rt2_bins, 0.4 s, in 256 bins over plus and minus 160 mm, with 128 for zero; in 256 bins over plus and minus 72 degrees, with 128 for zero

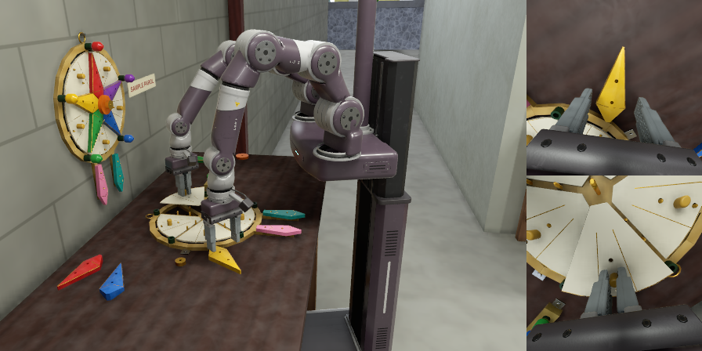R 509 -24 69, 0 0 -100, 79 61 0, 13. L 383 302 63, 1 0 -100, 84 55 1, 64. Base. Camera 359 1290 642, -8 -92 -37, -100 9 -2

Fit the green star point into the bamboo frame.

0 128 127 122 128 128 128 230 127 128 122 128 128 128 81 128 128 128
